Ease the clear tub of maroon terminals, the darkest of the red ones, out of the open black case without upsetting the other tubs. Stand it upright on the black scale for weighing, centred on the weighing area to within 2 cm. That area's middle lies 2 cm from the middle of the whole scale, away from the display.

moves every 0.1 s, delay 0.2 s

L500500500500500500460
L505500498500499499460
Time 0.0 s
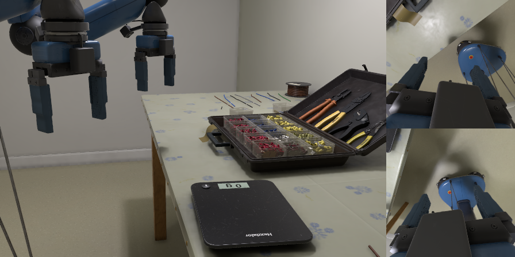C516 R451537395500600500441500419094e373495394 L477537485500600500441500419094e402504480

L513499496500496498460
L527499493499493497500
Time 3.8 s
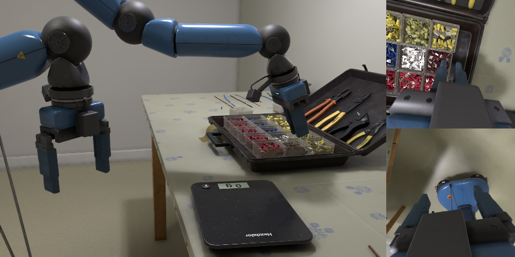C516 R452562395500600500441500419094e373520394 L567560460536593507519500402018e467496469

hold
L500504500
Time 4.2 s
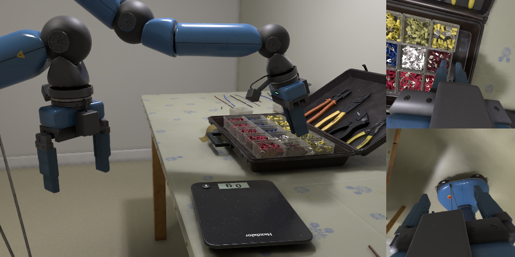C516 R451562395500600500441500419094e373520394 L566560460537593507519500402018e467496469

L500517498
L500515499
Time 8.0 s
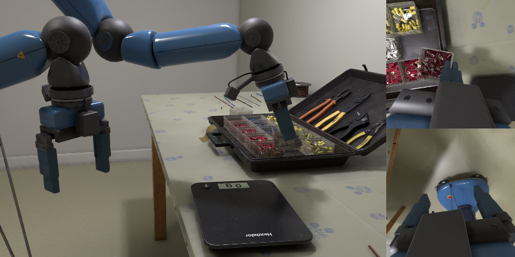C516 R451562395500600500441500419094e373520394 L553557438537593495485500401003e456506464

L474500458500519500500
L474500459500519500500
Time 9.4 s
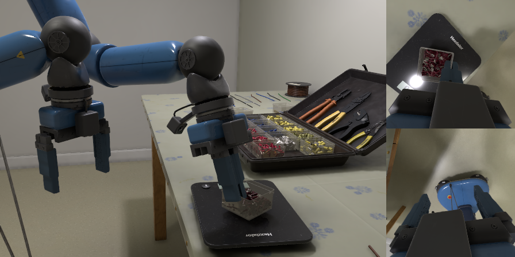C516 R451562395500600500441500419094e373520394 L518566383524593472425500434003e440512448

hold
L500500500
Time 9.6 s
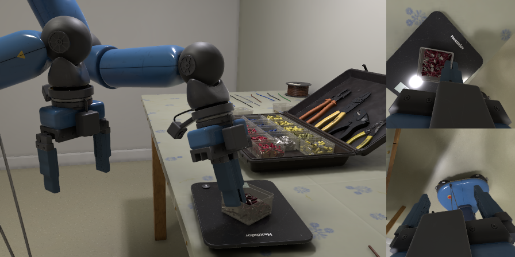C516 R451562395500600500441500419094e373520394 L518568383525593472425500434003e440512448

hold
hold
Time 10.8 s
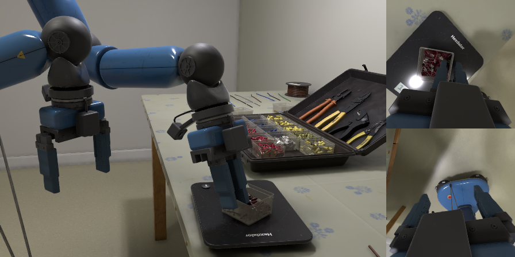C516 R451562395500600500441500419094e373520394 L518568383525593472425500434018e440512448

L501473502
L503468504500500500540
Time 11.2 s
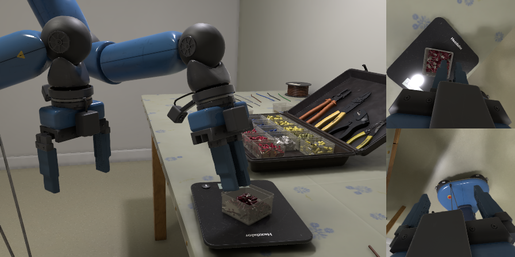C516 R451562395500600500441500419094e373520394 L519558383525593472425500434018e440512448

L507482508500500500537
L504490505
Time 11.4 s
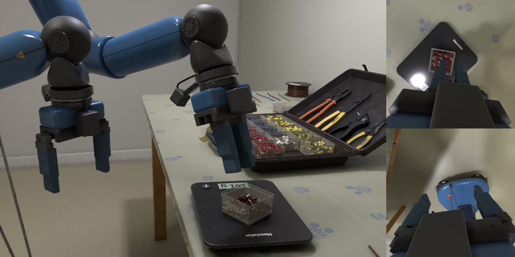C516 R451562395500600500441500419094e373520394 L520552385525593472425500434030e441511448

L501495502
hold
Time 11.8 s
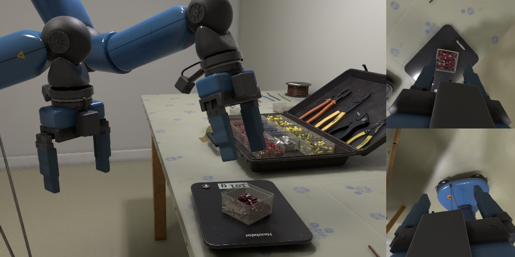C516 R451562395500600500441500419094e373520394 L522548387525593472425500434060e443510448

hold
hold
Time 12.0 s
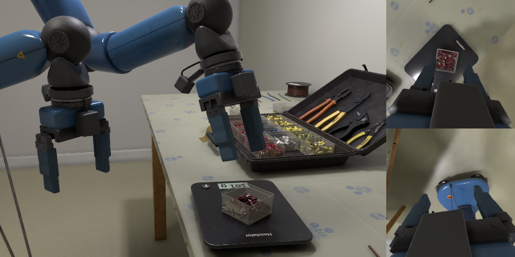C516 R451562395500600500441500419094e373520394 L522548387525593472425500434060e443510448

hold
hold
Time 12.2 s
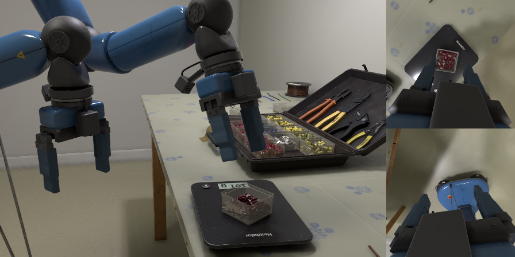C516 R451562395500600500441500419094e373520394 L522548387525593472425500434060e443510448

hold
hold
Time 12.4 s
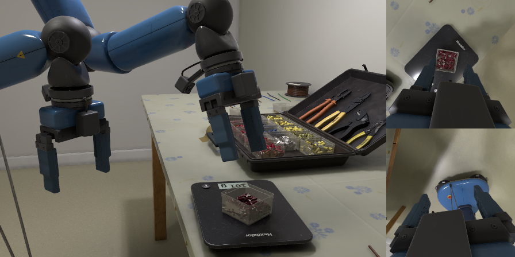C516 R451562395500600500441500419094e373520394 L522548387525593472425500434060e443510448

hold
hold
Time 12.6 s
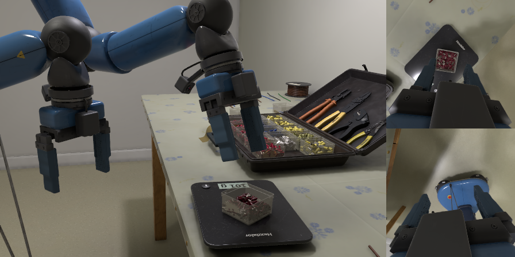C516 R451562395500600500441500419094e373520394 L522548387525593472425500434060e443510448

hold
hold
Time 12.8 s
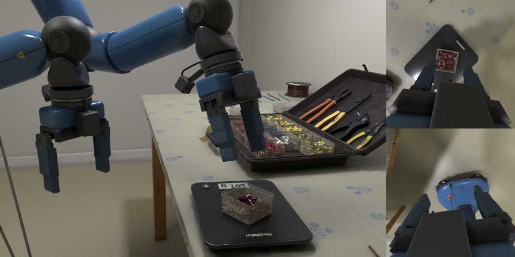C516 R451562395500600500441500419094e373520394 L522548387525593472425500434060e443510448

hold
hold
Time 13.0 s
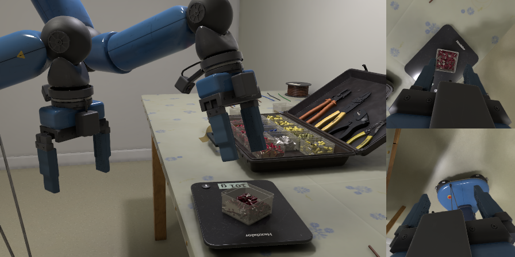C516 R451562395500600500441500419094e373520394 L522548387525593472425500434060e443510448

hold
hold
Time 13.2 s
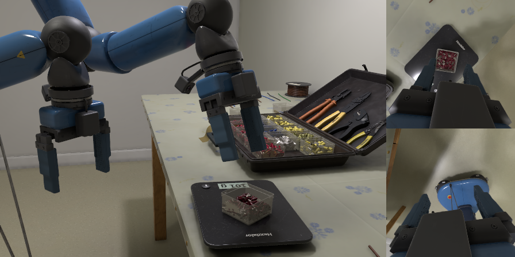C516 R451562395500600500441500419094e373520394 L522548387525593472425500434060e443510448

hold
hold
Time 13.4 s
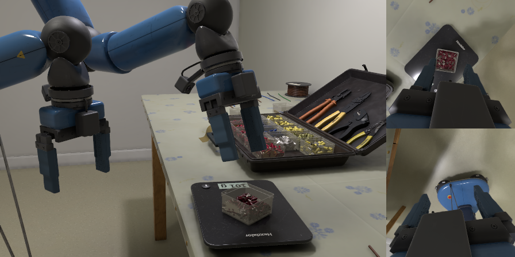C516 R451562395500600500441500419094e373520394 L522548387525593472425500434060e443510448

done
